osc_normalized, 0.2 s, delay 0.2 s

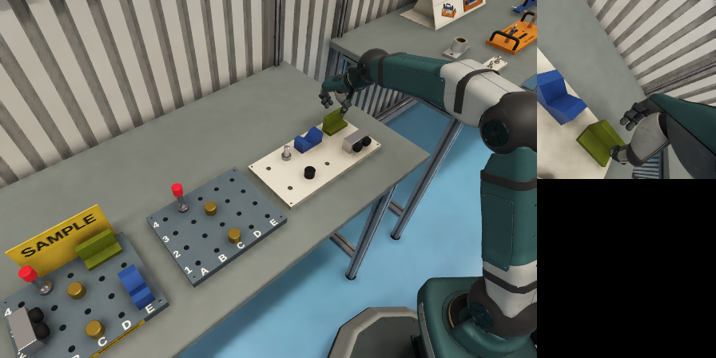R 283 -590 90, -19 -15 -97, 62 -79 0, 38, tips 15 20 124, 24 74 125, 7 73 125. Base. Camera 504 227 733, -2 -65 -76, -100 3 1

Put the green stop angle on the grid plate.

[0.000, -0.001, -0.052, 0.000, 0.000, 0.000, 0.52, 0.001, 0.018, 0.000, 0.000, -0.025, 0.000, 0.000, -0.025, 0.000, 0.000, 0.000, 0.000]
